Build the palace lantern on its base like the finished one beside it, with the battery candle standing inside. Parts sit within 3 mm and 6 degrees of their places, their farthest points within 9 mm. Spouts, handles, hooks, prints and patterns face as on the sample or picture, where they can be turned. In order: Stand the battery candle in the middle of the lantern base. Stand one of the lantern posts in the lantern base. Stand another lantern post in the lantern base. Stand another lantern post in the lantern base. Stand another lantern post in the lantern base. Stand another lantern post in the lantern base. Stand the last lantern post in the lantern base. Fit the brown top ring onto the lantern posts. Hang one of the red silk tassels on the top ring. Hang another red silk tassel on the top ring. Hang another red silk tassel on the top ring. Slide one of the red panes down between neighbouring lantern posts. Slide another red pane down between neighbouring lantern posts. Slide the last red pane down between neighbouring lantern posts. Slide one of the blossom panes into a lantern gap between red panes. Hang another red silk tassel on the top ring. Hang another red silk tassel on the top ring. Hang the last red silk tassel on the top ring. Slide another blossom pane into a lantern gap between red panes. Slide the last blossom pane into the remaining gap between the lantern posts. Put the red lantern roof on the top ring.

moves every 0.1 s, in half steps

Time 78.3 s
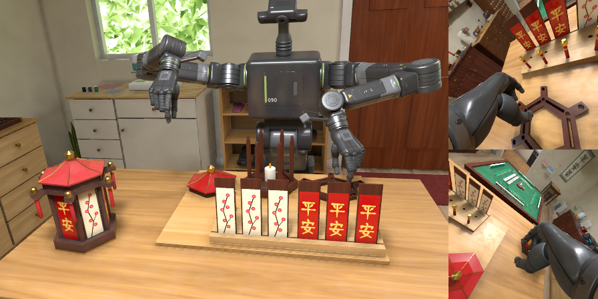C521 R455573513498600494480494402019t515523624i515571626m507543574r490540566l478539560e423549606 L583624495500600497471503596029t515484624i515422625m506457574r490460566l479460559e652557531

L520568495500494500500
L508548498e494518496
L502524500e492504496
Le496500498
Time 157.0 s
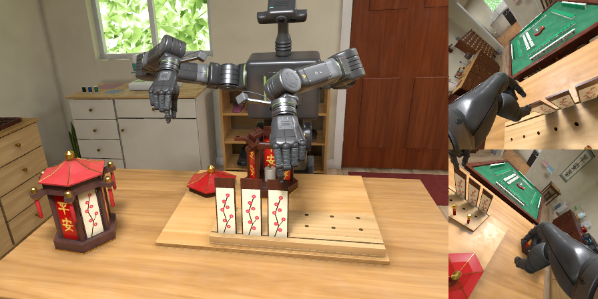C521 R454573513498600494480494402019t515523624i515571626m507543574r490540566l478539560e423549606 L527592442499600491507509599010t515471624i515435626m507457574r490460566l479461560e589546524

L502498504500500500500
L502500504t500497500i500504500
L498508508t500495500i500506500
L495518512t500495500i501506500
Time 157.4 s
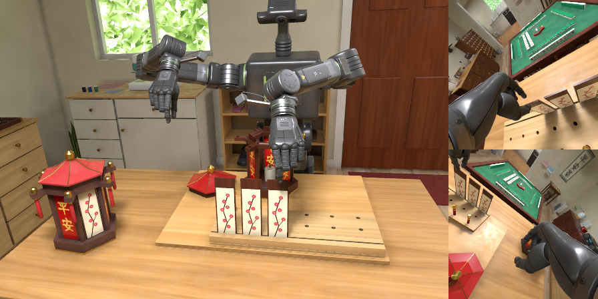C521 R454574513498600494480494402019t515523624i515571626m507543574r490540566l478539560e423549606 L526594443500600491507509599005t515468624i515439626m507457574r490460566l479461560e589546524

L495522512t500495500i501506500
L500520506t500496500i501506500
Lt500496500i501506500
Lt500496500i501506499
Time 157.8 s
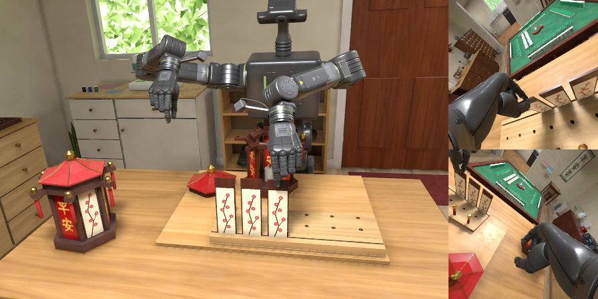C521 R454574513498600494480494402019t515523624i515571626m507543574r490540566l478539560e423549606 L526597444500600491507509599000t515463625i517446626m507457574r490460566l479461560e589548524

Lt500495500
Lt500497499i500505499
L502498498t501492497i501509497m500500499r500500498l500499498
L500496494t501488495i502514494m500500497r500500497l500500497
